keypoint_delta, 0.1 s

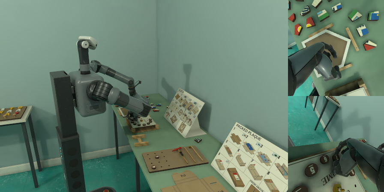R -111 790 1698, -2 100 3, -81 -3 59, 9, tips 16 29 107, 26 64 108, 6 45 64, -14 42 57. L -74 722 1950, 41 71 -58, 27 -70 -66, 14, tips 17 -25 107, 26 -68 109, 6 -44 74, -13 -40 67. Base. Camera 830, -1 32 95, 100 2 0

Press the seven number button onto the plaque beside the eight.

R500505500492501505507501494t502508498i499492497m500500500r500500500 L501500501498504502501498496t500500500i500501500m500500500r500500500 B500500500
